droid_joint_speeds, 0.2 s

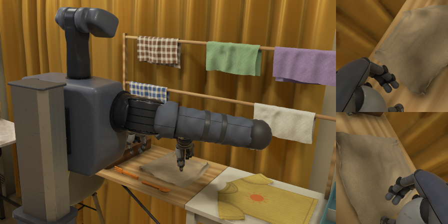R joints 74 64 -99 132 35 -56 57, 437 -185 85, 3 -5 -100, 90 44 0, 26, tips 15 26 124, 23 67 125, 6 68 125, -10 40 66, -21 39 60. L joints 82 38 -105 120 38 -60 66, 471 57 85, 3 5 -100, -85 53 0, 27, tips 15 -26 124, 23 -67 125, 6 -68 125, -10 -40 66, -22 -39 60. Torso joints 702. Base. Camera -715 -689 680, 86 43 -28, 46 -89 4

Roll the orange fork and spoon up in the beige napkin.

[-0.19, -0.01, 0.05, 0.30, -0.32, -0.41, 0.68, 0.73, 0.000, 0.000, 0.000, 0.000, 0.000, 0.000, 0.000, 0.000, 0.000, 0.000, 0.000, 0.000, 0.000, 0.000, 0.000, -0.09, 0.07, 0.00, 0.30, -0.24, -0.38, 0.63, 0.72, 0.000, 0.000, 0.000, 0.000, 0.000, 0.000, 0.000, 0.000, 0.000, 0.000, 0.000, 0.000, 0.000, 0.000, 0.000, -0.009, 0.000, 0.000, 0.00]
